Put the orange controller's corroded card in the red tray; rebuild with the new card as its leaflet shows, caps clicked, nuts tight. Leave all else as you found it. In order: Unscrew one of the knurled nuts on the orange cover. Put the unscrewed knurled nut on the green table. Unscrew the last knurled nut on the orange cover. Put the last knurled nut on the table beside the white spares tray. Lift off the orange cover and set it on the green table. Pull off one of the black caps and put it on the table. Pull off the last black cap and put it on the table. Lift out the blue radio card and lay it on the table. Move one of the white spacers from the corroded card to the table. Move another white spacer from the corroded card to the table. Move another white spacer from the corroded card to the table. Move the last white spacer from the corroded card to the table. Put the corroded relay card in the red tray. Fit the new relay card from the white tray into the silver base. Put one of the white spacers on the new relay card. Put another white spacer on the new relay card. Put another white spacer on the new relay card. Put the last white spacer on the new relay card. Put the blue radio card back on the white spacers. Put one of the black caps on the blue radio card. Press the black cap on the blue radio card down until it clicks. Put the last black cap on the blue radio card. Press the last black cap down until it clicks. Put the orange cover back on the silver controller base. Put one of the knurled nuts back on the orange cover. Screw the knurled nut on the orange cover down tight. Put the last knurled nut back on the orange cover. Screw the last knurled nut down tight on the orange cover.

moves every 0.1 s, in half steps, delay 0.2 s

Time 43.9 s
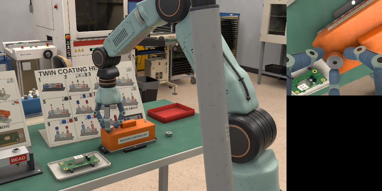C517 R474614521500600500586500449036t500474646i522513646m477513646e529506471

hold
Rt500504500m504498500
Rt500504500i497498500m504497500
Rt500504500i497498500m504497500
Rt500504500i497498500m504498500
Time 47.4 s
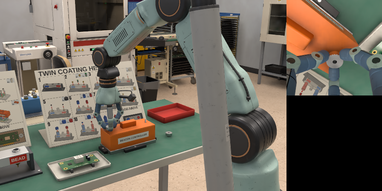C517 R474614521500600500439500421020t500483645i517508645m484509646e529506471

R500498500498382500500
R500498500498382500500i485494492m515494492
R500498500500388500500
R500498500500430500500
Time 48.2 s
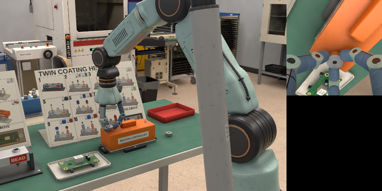C517 R474613522500600500562500422020t500483645i516509645m484509646e529506471

hold
R500496498
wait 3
R500496500500506500500t500503499i495498498m506498498
R500496500500522500500t500500499i499500500m500499500
R500498500500560500500t500498500i502501500m498501500
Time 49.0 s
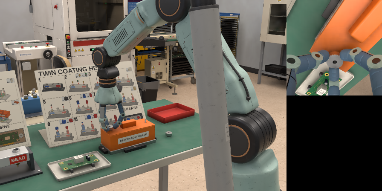C517 R474613521500600500562500421021t500483645i516509646m483509646e529506471

R500498500500598500500t500497500i502502500m497501500
R500500500502616500500
R500500500502620500500
R500500498500618500500t500499500m499501500
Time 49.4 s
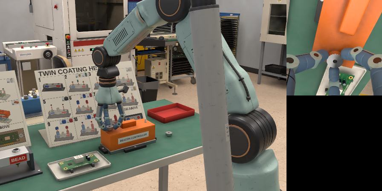C517 R474613521500600500512500401026t500480646i519510646m481510647e529506471

R500500500500618500500t500499500
R500500500500618500500t500498501i501501500
R500500500500620500500t500498501
R502500500500618500500
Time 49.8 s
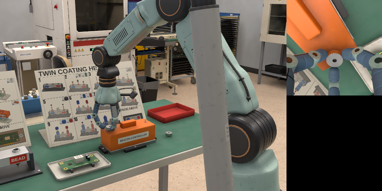C517 R474613521500600500430500428028t500479646i519511646m480511647e529506471

R502500500500618500500t500499500
R500500500500618500500t500499500
R500500500500618500500
R500500500500620500500
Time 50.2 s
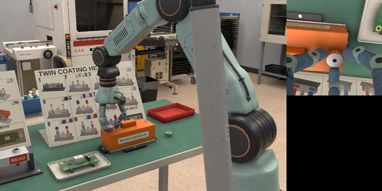C517 R474613521500600500400500510031t500477647i520512646m480511647e529506471

R500500500500620500500
R500500500500620500500
R500500500500618500500
R500500500502618500500
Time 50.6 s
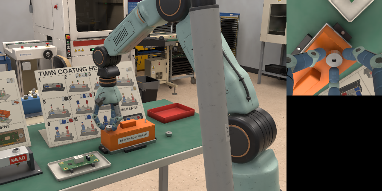C517 R474613521500600500446500584031t500476647i520512646m480511647e529506471

R500500500502620500500
R500500500500618500500
R500500500500618500500
R500500500500620500500
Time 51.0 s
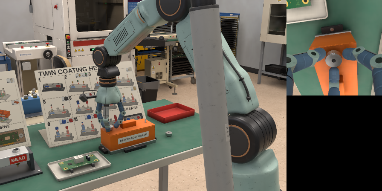C517 R474613521500600500532500595031t500476647i520512646m480511647e530506471

R500500500502620500500
R500500500502620500500
R500500500500618500500
R500500500500618500500
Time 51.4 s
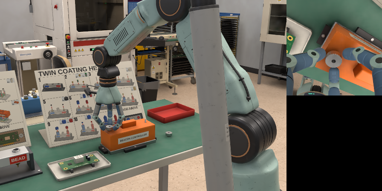C517 R474613521500600500594500533031t500476647i520512646m480511647e530506471

R500500500500610500500
R500500500500568500500
R500500500
R500500500502504500500
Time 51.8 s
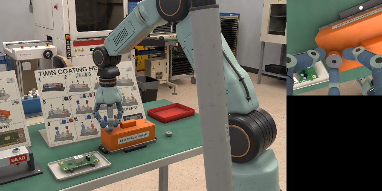C517 R474613521500600500589500454031t500476647i520512646m480511647e530506471

hold
hold
hold
hold
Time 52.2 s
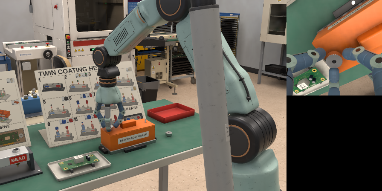C517 R474613521500600501586500449031t500476647i520512646m480511647e530505470

R500502500
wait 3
R498500500498498500500t500505500i496498500m505498500
R498500500498496500500
R500502500500492500500t500505500m505498500
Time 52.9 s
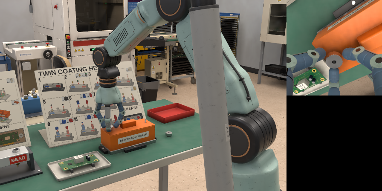C517 R474613521500600501586500450031t500476647i520512646m480511647e529506471

R500500500500482500500t500501500i499499500m502499499
R500500500500442500500t500504498i495497497m507496496
R500500500500402500500t500507496i490494495m511494494
R500500502500386500500t500506497i492495496m510495495
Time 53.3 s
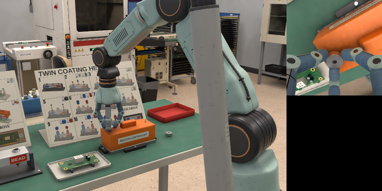C517 R474613521500600500592500462023t500481647i517511647m483510647e529506471

R500500502500382500500t500506497i491494495m512495494
R500498502500380500500t500507497i490493495m514495494
R500498500500382500500t500509496i489492494m516495493
R500498500500380500500t500510495i487492493m517494491
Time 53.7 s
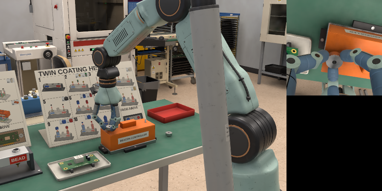C517 R474613521500600500589500545020t500482646i515510645m483507646e529506471

R500498502500380500500
R500498502498382500500m517495492
R500498502498382500500
R500498502500380500500
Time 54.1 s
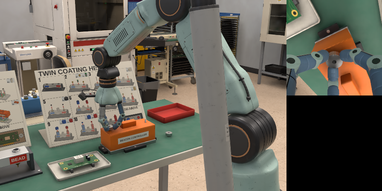C517 R474613521500600500521500598020t500482645i516509645m483507646e529506471

R500498502500382500500
R498498502500382500500
R498498502500380500500
R498498502500380500500
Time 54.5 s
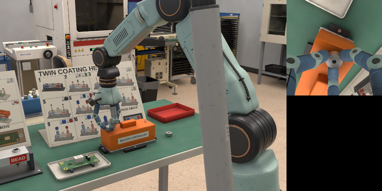C517 R474613521500600500436500577020t500482645i516509645m484507646e529506471

R498498502500380500500
R500498500500382500500
R500498500500382500500
R498498502498380500500
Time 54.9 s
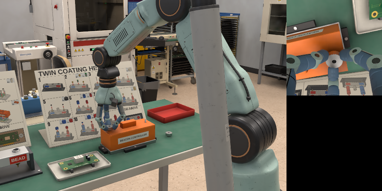C517 R474613521500600500400500498020t500482645i516508645m484507646e529506471

R498498502498382500500
R498498500500380500500
R500498500500380500500
R500498500500382500500
